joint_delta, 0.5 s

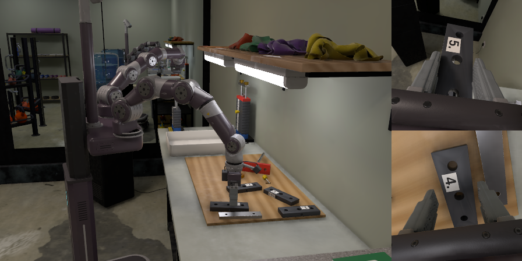R joints 51 51 28 60 1 41 158, 373 -567 57, 0 0 -100, -48 -88 0, 62. L joints 26 50 3 37 128 -56 65, 603 607 453, 23 83 -51, 96 -28 -2, 50. Torso joints 793. Base. Camera -273 -1617 662, 40 88 -26, 91 -42 0

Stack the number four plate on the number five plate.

R497514495489493506498500 L499475535538466530553490 T492 B500500500
